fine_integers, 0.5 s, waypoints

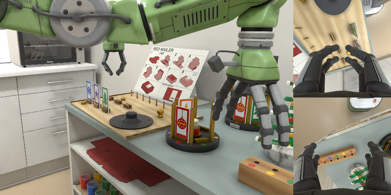R 485 -331 176, 0 0 -100, 0 100 0, 126, tips 18 -74 147, 18 74 147, -18 74 147, -18 -74 147. L 386 408 175, 0 -1 -100, -99 13 0, 14, tips 18 15 146, 18 -15 147, -18 -16 147, -18 15 146. Base. Camera 145 -712 353, 32 91 -25, 94 -33 1
48454,-33056,17569,-2,-31395,-2,12610,1842,-7385,14667,1842,7366,14673,-1842,7366,14673,-1842,-7366,14673,38619,40775,17512,20697,-23600,103,1444,1835,1533,14642,1842,-1511,14672,-1842,-1561,14705,-1842,1549,14637,0,0,0

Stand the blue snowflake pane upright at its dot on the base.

48440,-33044,17576,-2,-31387,6,12610,1842,-7381,14669,1842,7362,14675,-1842,7362,14675,-1842,-7362,14675,29606,51170,16337,25054,-18940,-49,1460,1835,1558,14644,1842,-1520,14668,-1842,-1571,14701,-1842,1588,14673,7,2,0
